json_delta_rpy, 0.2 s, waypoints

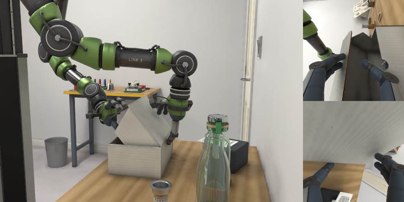R 535 24 127, -40 57 -71, -34 63 70, 97, tips 0 -56 146, 12 58 147, -12 58 147. L 389 1 156, 72 -68 10, 14 -1 -99, 40, tips 0 27 145, 12 -27 147, -12 -33 145. Base. Camera 736 -912 362, -26 95 -16, 97 26 0

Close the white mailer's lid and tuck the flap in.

{"right": {"position": {"x": -1.1, "y": 0.0, "z": -0.6}, "rotation": {"roll": 0.1, "pitch": 0.4, "yaw": 0.0}, "grip": 0.78, "thumb": {"thumb_x": 0.0, "thumb_y": -1.5, "thumb_z": -0.2}, "index": {"index_x": 0.0, "index_y": 0.3, "index_z": -0.1}, "middle": {"middle_x": 0.0, "middle_y": 0.4, "middle_z": -0.1}}, "left": {"position": {"x": -6.6, "y": -3.4, "z": -12.7}, "rotation": {"roll": 0.3, "pitch": 9.1, "yaw": 3.5}, "grip": 0.19, "thumb": {"thumb_x": 0.0, "thumb_y": -0.5, "thumb_z": 0.4}, "index": {"index_x": 0.0, "index_y": 0.6, "index_z": -0.1}, "middle": {"middle_x": 0.0, "middle_y": 9.0, "middle_z": 0.0}}, "base": {"forward": 0.2, "left": -0.2, "turn_left": 0.0}}
